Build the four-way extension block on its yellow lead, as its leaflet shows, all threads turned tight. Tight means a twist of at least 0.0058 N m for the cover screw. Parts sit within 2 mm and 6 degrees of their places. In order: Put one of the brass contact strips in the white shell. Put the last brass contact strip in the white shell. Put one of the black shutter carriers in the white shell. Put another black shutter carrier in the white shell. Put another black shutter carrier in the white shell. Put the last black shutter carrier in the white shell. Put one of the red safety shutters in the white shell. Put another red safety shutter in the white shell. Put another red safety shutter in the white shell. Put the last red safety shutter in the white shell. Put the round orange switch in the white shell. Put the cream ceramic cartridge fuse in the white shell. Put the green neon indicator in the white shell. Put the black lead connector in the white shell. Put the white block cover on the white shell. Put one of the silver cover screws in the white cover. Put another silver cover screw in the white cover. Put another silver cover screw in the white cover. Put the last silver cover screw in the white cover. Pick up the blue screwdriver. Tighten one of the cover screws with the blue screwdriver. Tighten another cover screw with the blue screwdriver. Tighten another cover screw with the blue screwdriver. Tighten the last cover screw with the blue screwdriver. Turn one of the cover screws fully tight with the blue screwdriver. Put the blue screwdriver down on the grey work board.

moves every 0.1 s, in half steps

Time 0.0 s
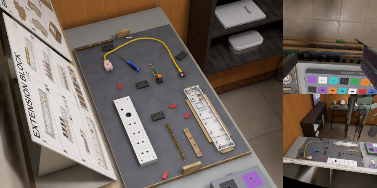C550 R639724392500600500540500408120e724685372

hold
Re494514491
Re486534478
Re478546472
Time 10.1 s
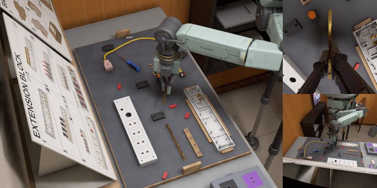C550 R516758473500600500599500485004e598693440

R584502419500464500500e605528487
R581502422500466500500e601524495
R581500419499464498500
R581498422500466497500
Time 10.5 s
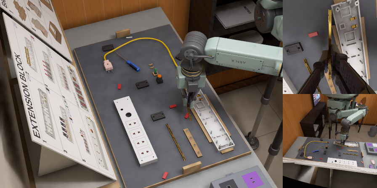C550 R533758456500600500599500511004e620697439

R581500419500466497500
R577506423500468500500
R567512433500472500500e570526513
R544526456499480498500e544550500
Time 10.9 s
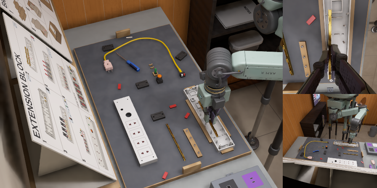C550 R548760441499600501595500532004e638700442

R521534481e517560492
R503528497499498498500e501542492
hold
hold
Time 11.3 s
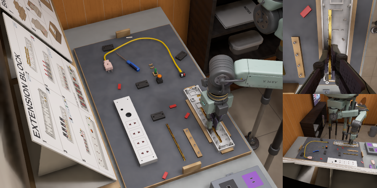C550 R550764440500600500594500534004e640708441

hold
hold
R500504500
R500508500
R500512500
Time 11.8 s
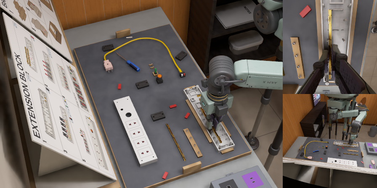C550 R550765440500600500594500534004e640709441

R500512500
R500512500
R500512500
R500510500
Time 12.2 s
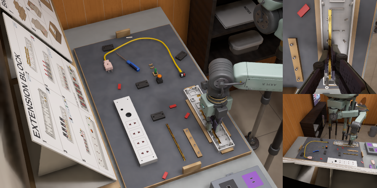C550 R550768440500600500594500534004e640710441

R500510500
R500510500
R500500500
hold
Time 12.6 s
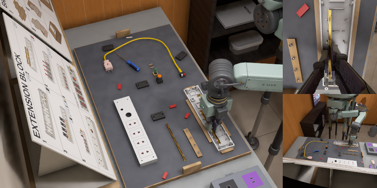C550 R550768440500600500594500534004e640710441

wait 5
R500502500
hold
hold
R500504500
Re502510499
R501504502e500522497
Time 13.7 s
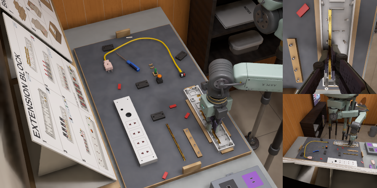C550 R550768440500600500594500534004e640711441

hold
R500506500
hold
hold
R500498500
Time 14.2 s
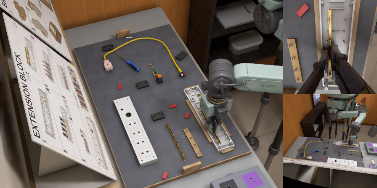C550 R550768440500600500594500534004e640713441

R500494500
R500490500
R500492500
hold
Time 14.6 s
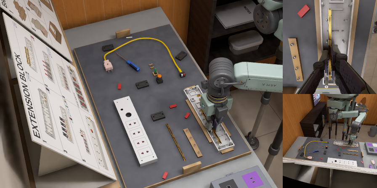C550 R550767440500600500594500534004e640712441

R500498500
hold
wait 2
R499504498503500500500
R499508498504500502500
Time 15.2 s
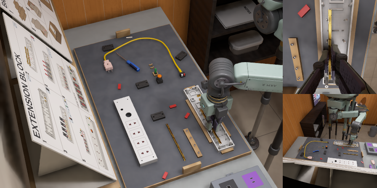C550 R550767440500600501594500534004e640712441

R499512498
R500512500
R500512500
R500500500
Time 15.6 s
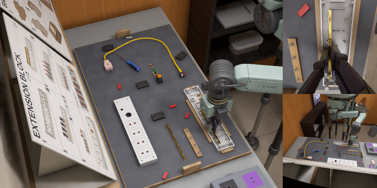C550 R550768440499600501594500534004e640713441

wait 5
R500502500
R500504500
hold
hold
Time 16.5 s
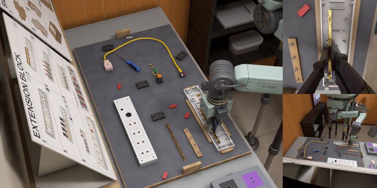C550 R550768440499600502594500534004e640713441

R501504502e499514498
Re497524497
hold
hold
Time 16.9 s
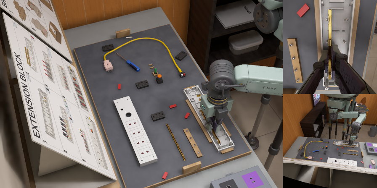C550 R550768440499600501594500534004e640716440

hold
R500498500
R500490500
hold
hold
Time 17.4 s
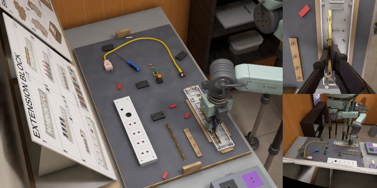C550 R550767440499600502594500534004e640715440

hold
hold
R500504500e499514498
R500508500501500502500e502524499
R500510500e503518500
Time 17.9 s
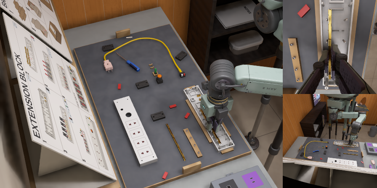C550 R550768440499600502594500534004e640718440

R500510500e500512500
R500500500
hold
hold
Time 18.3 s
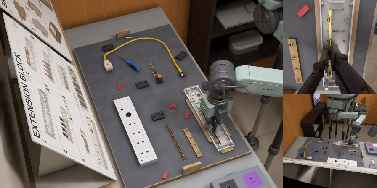C550 R550768440499600502594500534004e640719440

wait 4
R500502500
hold
R499502498
hold
R497504497
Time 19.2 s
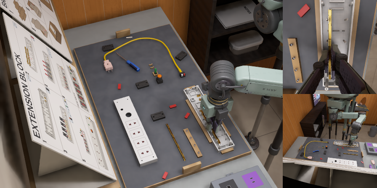C550 R550768440499600502594500534004e640719440

R499504498
R500504500
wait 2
R500496500
R501490502
R501490502
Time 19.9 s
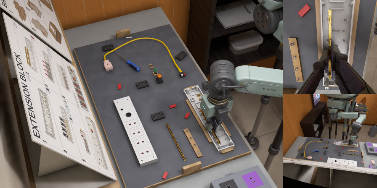C550 R550767440499600502594500534004e640719440

hold
hold
hold
R500502500
R499506498502500499500
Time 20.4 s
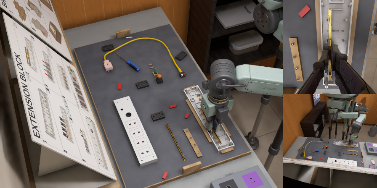C550 R550767440499600502594500534004e640718440

R499510498
R500510500
R500510500
R500514500
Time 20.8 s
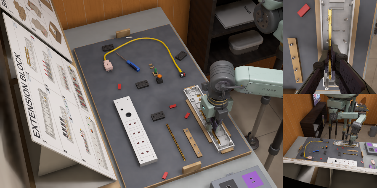C550 R550768440499600502594500534004e640719440

R500500500
hold
hold
hold
hold
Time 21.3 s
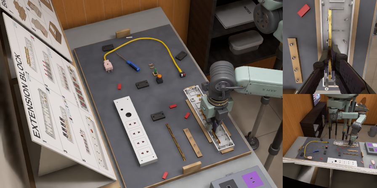C550 R550768440499600503594500534004e640719440

hold
R500502500
hold
R498502501
hold
R498504501
R498504501
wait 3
R500496500
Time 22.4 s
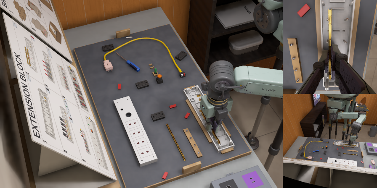C550 R550768440499600502594500534004e640719440

R500490500
R502490499
hold
hold
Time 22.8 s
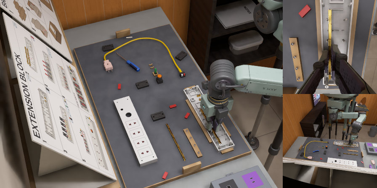C550 R550767440499600503594500534004e640718440

hold
R498502501
R497506500501500502500
R499510498
R499512498
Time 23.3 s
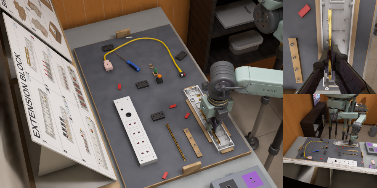C550 R550768439499600504594500534004e640719440

R499512498
R500500500
hold
hold
